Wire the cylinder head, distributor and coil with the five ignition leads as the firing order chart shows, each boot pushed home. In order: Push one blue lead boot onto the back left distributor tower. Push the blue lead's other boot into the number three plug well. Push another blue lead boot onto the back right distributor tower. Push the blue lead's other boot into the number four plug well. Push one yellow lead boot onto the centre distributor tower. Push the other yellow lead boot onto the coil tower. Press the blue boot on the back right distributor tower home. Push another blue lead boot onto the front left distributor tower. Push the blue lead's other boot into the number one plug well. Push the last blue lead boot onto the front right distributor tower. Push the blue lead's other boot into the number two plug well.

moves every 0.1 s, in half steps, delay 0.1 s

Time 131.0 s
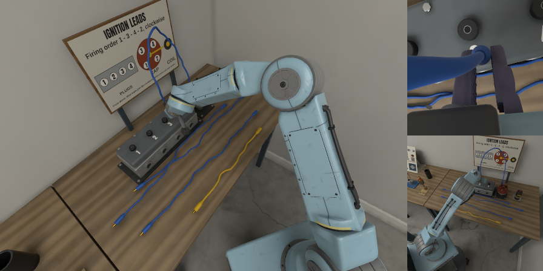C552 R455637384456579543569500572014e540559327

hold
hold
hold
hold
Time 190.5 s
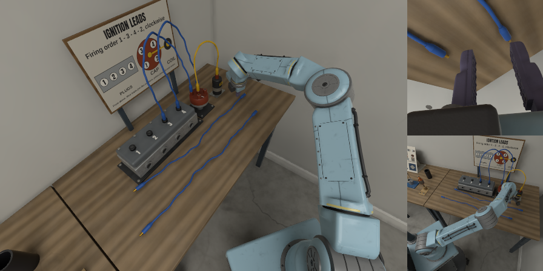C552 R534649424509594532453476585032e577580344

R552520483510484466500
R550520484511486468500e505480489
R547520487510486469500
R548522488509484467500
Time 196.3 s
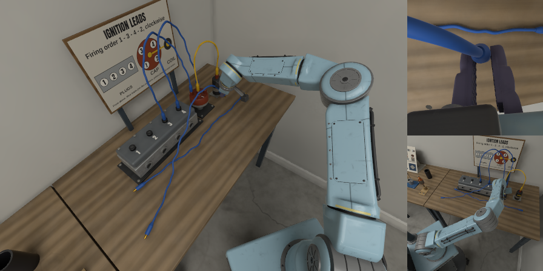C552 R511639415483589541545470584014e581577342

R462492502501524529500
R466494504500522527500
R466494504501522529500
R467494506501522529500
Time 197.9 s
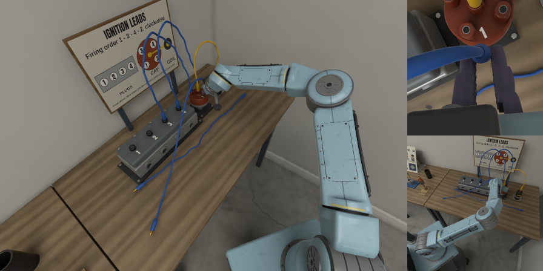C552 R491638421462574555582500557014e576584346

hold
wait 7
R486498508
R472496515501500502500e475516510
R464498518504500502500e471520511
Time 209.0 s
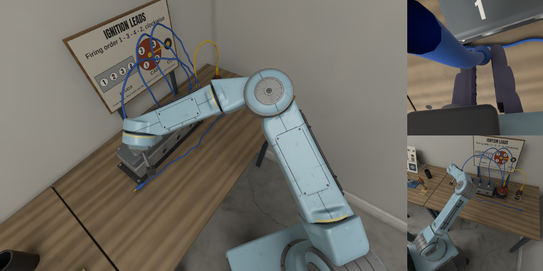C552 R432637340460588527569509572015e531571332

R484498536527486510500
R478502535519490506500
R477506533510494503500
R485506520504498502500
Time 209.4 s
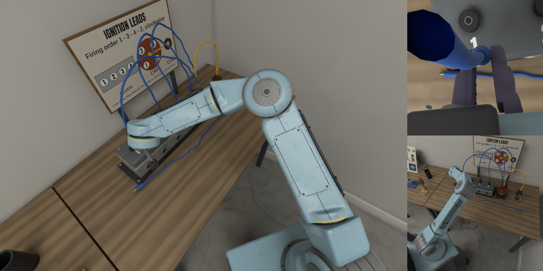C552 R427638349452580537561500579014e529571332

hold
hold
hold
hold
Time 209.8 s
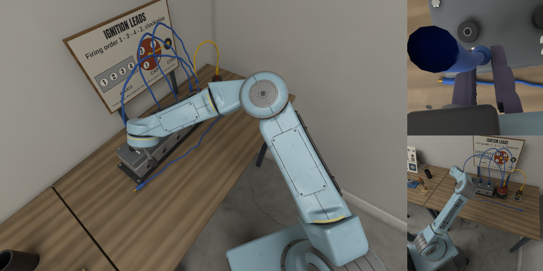C552 R427638350452579538561500579014e529572332

hold
hold
hold
hold
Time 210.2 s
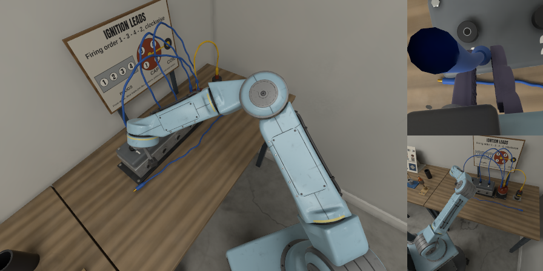C552 R427638350452579538561500579015e529572332

hold
hold
hold
hold
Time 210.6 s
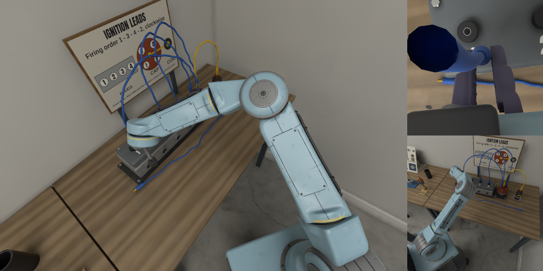C552 R427638350452579538561500579015e529572332

hold
hold
hold
hold
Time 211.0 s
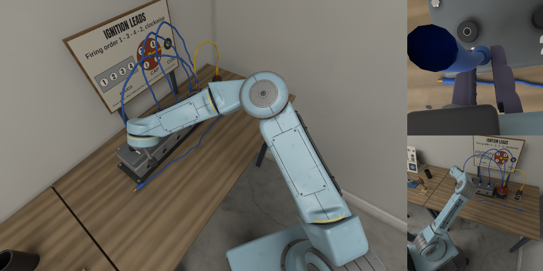C552 R427638350452579538561500579015e529572332

R478498503e482514503
R456498507501500502500
R459508507
R475512503
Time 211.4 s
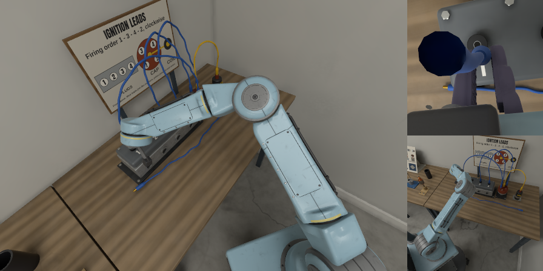C552 R420638351451579538561500579014e524576332

R488514501501500502500
R496514501
R500516500
R500524500
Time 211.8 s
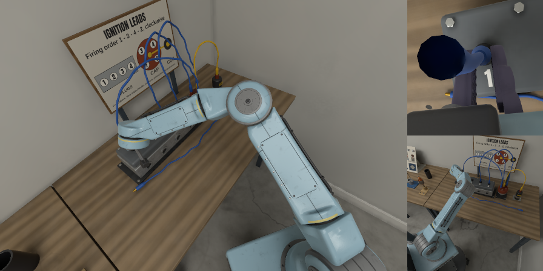C552 R419641351450578539561500579014e522577332

R498534501
R500538503
R500538503
R500528503
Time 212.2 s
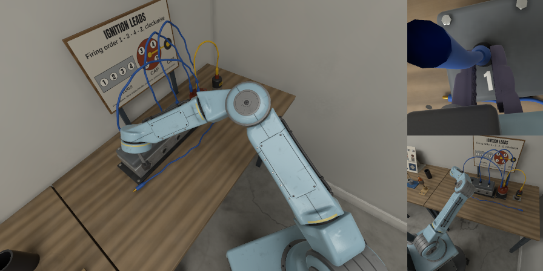C552 R419644351449576540561500579014e521578333

R500512503
R500496503
R500492503
hold
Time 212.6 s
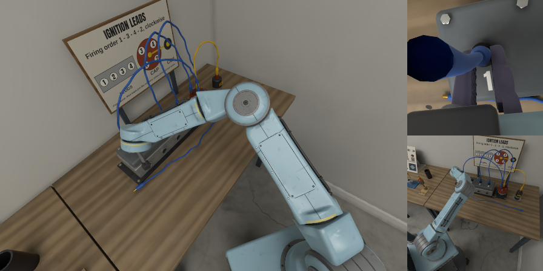C552 R419644351451578538561500579014e521578332

hold
hold
hold
R500500500500500500500
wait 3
R500500500500500500510
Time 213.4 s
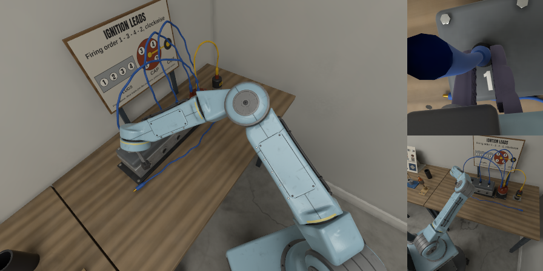C552 R419644351451579538561500579014e521578332

R500500500500500500508
hold
hold
R506496498
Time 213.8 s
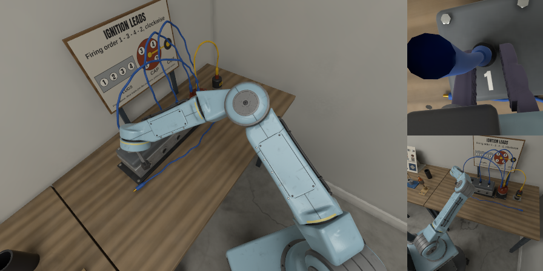C552 R419644351451579538561500579022e521579332

R520478491503500500500
R540464487503500500510
R565464505502496496500
R577480526501492487500
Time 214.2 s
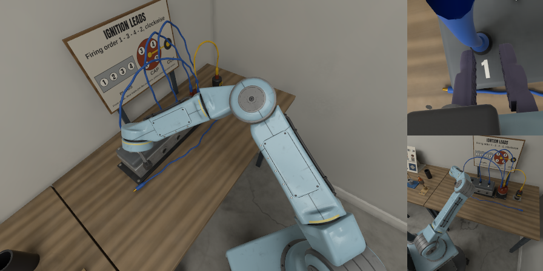C552 R425639349451578539561499579025e529571332

R574494536501486480500e555484512
R563502537502480472500e541498513
R556508541502478469500
R556508541501476470500
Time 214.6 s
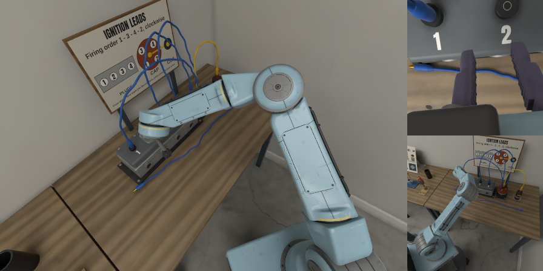C552 R440638357460585534550489586032e539569334

R562508547502478472500
R567512553504478470500
R566512556502478469500e522506511
R572512560502478469500e521508512
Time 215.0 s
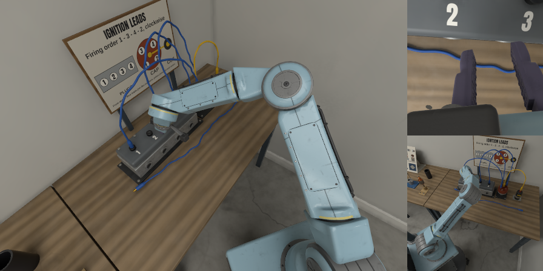C552 R454640368475592530531478593032e544569336

R576516566504476470500e521506509
R579516567504478470500e519508509
R578516569504478470500e517510510
R580516571504478470500e515510511
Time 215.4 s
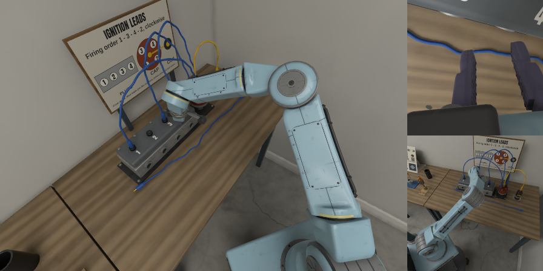C552 R471643382491595529508472596032e548571338

R582516572504478470500e515512511
R582516572504478470500
R582516572503480473500
R582516572503480473500
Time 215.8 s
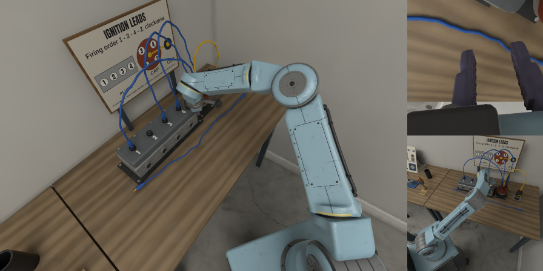C552 R489647398507595531486470594032e551574341

R584518573502480472500
R581518573502480472500e509526516
R580518571505480472500e512528516
R582520572505478472500e509530516
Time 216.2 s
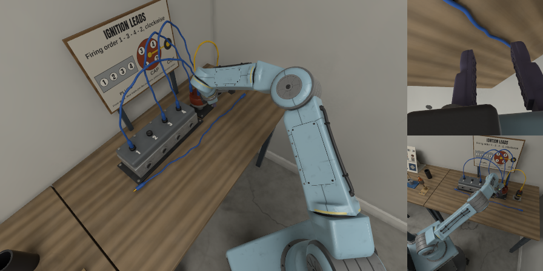C552 R505650412520592534468474591032e553578343

R582518572504478470500e506530515
R581518570504478470500e506532515
R577518568504478470500e505534514
R575520565504478470500e505536514
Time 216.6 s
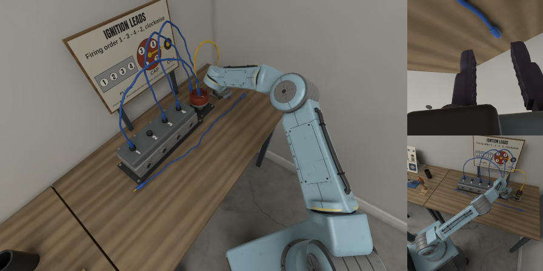C552 R526655430535584541446482582032e555587347

R571518562504478470500e505538514
R568520558504478470500e505538514
R562524554503480473500e508542514
R557528550504482478500
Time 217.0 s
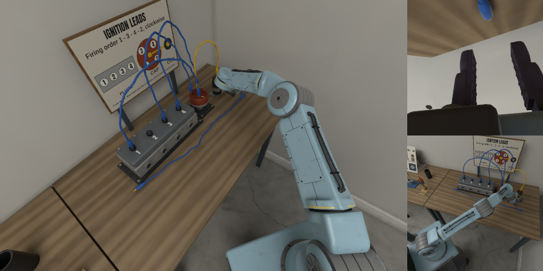C552 R541659443545574549430495571032e556596351

R544532538502490486500
R526530523501496494500
R510518510502498499500
hold
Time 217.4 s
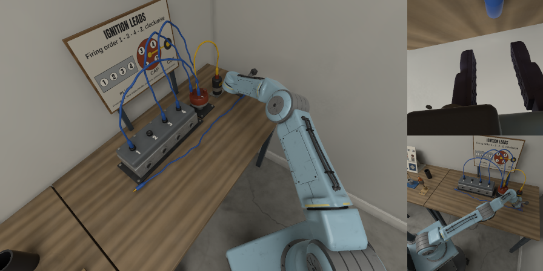C552 R550666450548570553426501567032e557603353

hold
R500500500
R500500500500500500491
R495506503
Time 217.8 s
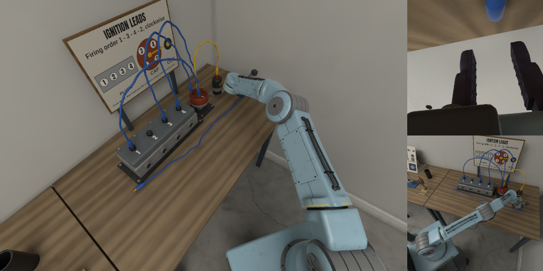C552 R550666450548569554425500566032e557603353

R487516509498500501500
R486528512
R490536510
R495536506
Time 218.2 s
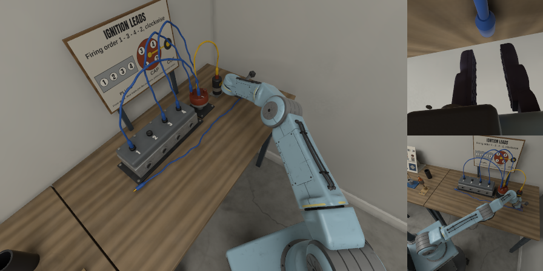C552 R548671453548570553425500567023e553610354

R497528502
R500516500
hold
hold
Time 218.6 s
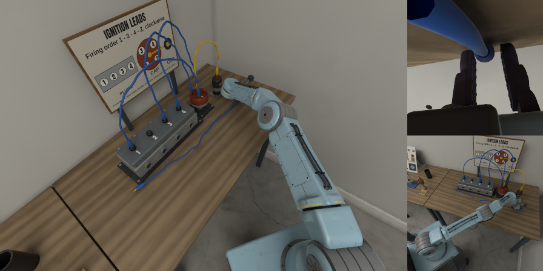C552 R547676453548570553425500566023e552614354

R500498500500500500477
hold
R500500500
hold
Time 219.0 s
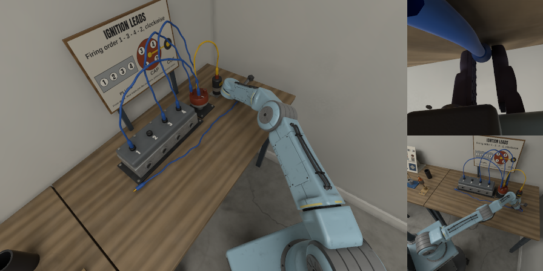C552 R547675453548570553425500566015e552614354

hold
hold
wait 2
R498476497500500503500
R494452495499502506500
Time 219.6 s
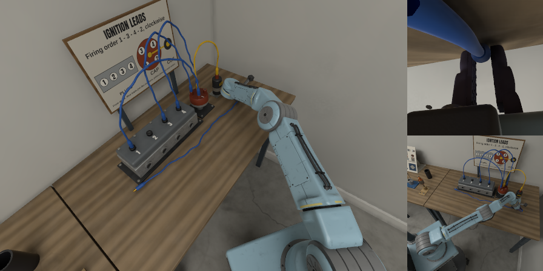C552 R547674453547570553425500566014e553612354

R488442489502512513500
R481450487501520522500
R480456485500522527500
R481464484502524530500
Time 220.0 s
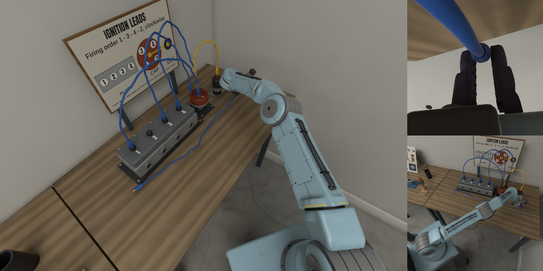C552 R544662450543577548435489575014e553604352

R481470484502524530500e518476495
R478470483501524529500e514480495
R478470483501524529500e511478495
R475472481502524530500e514474495
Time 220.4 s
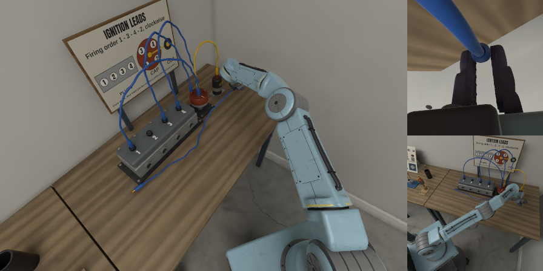C552 R539655446533585542454475585014e556598352

R475474481501524529500e514478492
R473474480501524529500
R472476481501524529500
R472476481502524530500
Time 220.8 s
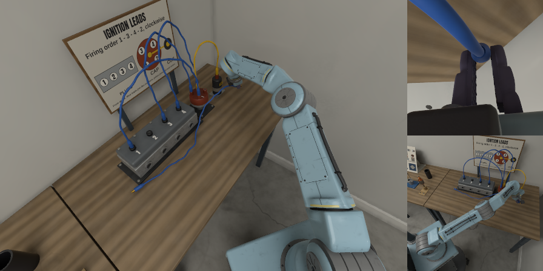C552 R534651442522589539474467591014e558594351

R469476480502524530500
R471478479501522529500
R469480480501522529500
R469482480502524530500
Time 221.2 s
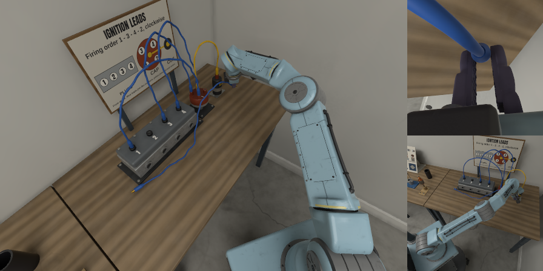C552 R526645438507593537502462593014e564588348

R469482480502524530500
R467482481501524529500
R468486483501524529500
R468486483502524530500e528492498
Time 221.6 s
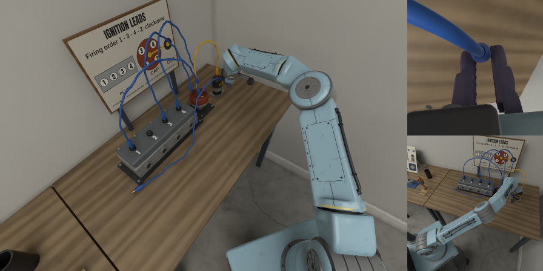C552 R519641433493592539528465589014e568584347

R472486485502524530500
R471490486501522529500
R468490486501524529500
R472490488502524530500
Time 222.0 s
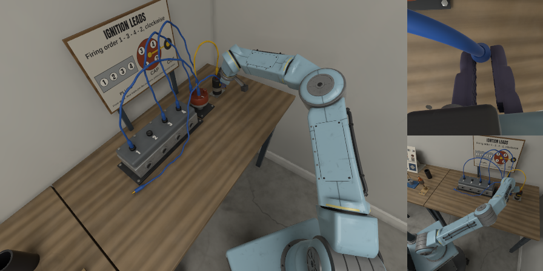C552 R513639431482589542548471583014e572582346

R473492490502524530500
R474496491501524529500
R474496494501522529500
R475496496502522530500
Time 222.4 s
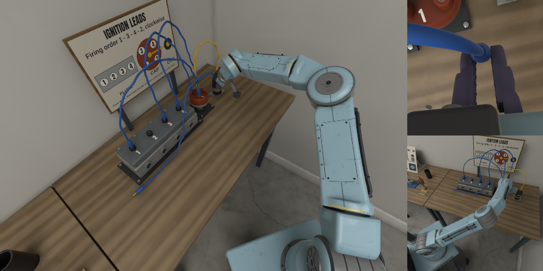C552 R507637428470582548570485570014e577581345

R475498496501522529500
R474498498501520526500
R473502507501516519500e492510506
R472506512501510512500
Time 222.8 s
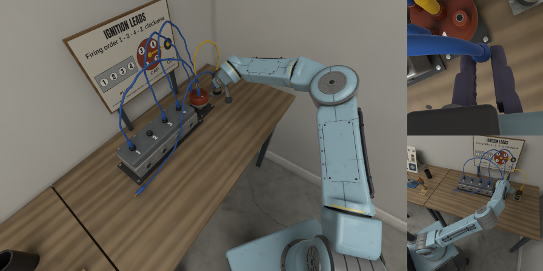C552 R501637429462575554581498559014e577581345

R483506510
R495502503
hold
hold
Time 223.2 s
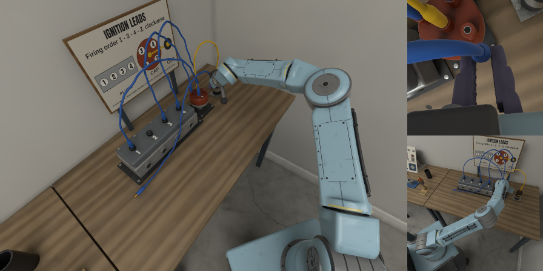C552 R499638430462574555582500557014e575582346

hold
R487498506
R473496514501500502500
R467498519504500502500
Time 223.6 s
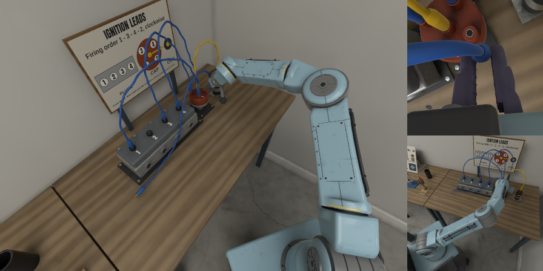C552 R496638431461574555582500557014e572584347

R469500519505500504500
R478508513
R489512505
R497512502
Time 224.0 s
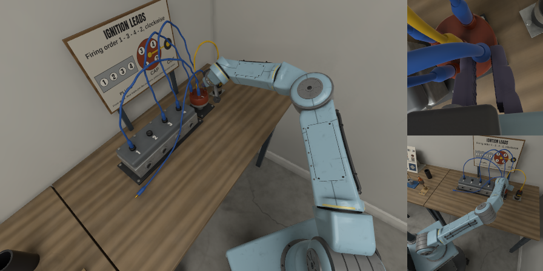C552 R491639434460572557582500557014e568586348

R498514501
R500518500
R499524498
R498536501
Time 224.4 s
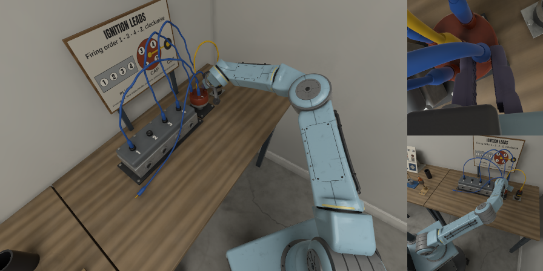C552 R491642434460572557582500557014e567588349

R500538500500500500500
R498538501
R498528501
R498514501
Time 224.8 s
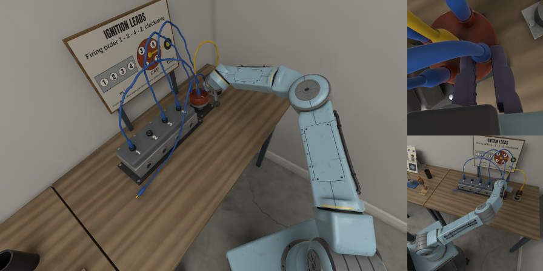C552 R491644434460570559582499557014e567588349

R498500501
R500496500
hold
hold
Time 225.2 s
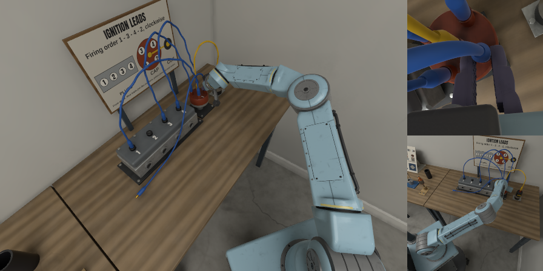C552 R491644434460572557582500557014e567588349

R500496500500500500510
R500496500500500500508
hold
hold
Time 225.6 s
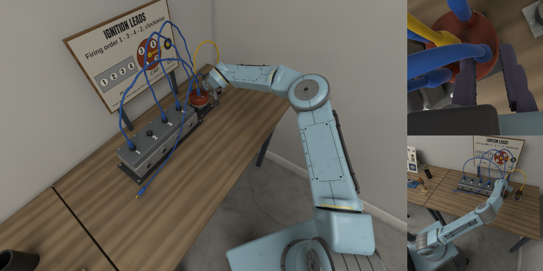C552 R490643434460572557582500558022e567588349

R505494489e513494498
R514480468
R515474452494506502500
R507480444481512504500
